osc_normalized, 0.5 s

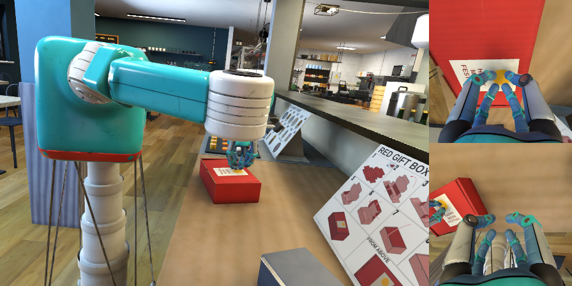R 398 -207 950, 7 10 -99, -90 -41 -11, 28, tips 0 -21 123, 20 0 123, 0 21 123, -20 0 123. L 463 1 855, 1 -12 -99, 71 70 -8, 18, tips 0 19 127, 18 0 126, 0 -12 123, -11 0 123. Base. Camera 149 -870 1180, 23 94 -26, 97 -22 10

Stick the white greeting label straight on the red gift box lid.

[0.000, 0.000, 0.000, 0.000, 0.000, 0.000, 0.56, 0.000, 0.000, 0.000, 0.000, 0.000, 0.000, 0.000, 0.000, 0.000, 0.000, 0.000, 0.000, -0.159, 0.000, -0.055, 0.000, 0.000, 0.000, 0.83, 0.000, -0.046, -0.021, -0.044, 0.000, -0.017, 0.000, 0.000, 0.000, 0.000, 0.000, 0.000, 0.000, 0.000, 0.000]
